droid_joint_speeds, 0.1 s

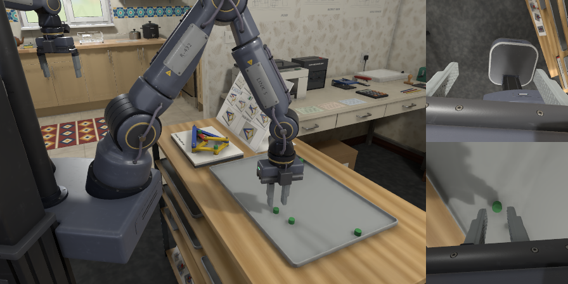R joints 50 24 -34 113 20 29 -113, 131 -554 46, 0 1 -100, 29 -96 -1, 28. L joints -16 10 0 97 -20 79 21, 402 191 327, 0 0 -100, 0 -100 0, 110. Torso joints 558. Base. Camera -544 -484 536, 89 14 -42, 14 -99 -2

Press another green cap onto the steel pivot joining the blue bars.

[0.18, 0.16, 0.17, -0.02, 0.14, -0.15, -0.13, 0.74, 0.00, 0.00, 0.00, 0.00, 0.00, 0.00, 0.00, 0.00, 0.000, 0.000, 0.000, 0.00]
